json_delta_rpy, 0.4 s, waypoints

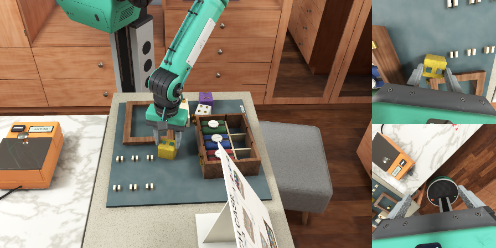R 575 60 347, 0 0 -100, 0 -100 0, 110. L 428 596 59, 0 0 -100, 31 -95 0, 49. Base. Camera 1043 1043 796, -64 -40 -66, -54 84 1

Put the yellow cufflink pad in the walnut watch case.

{"right": {"position": {"x": 0.4, "y": 0.5, "z": -0.2}, "rotation": {"roll": 0.1, "pitch": -0.1, "yaw": 0.0}}, "left": {"position": {"x": -1.2, "y": 2.8, "z": 30.1}, "rotation": {"roll": 0.0, "pitch": 0.1, "yaw": -1.0}, "grip": 0.36}, "base": {"forward": 0.0, "left": 0.1, "turn_left": 0.0}}
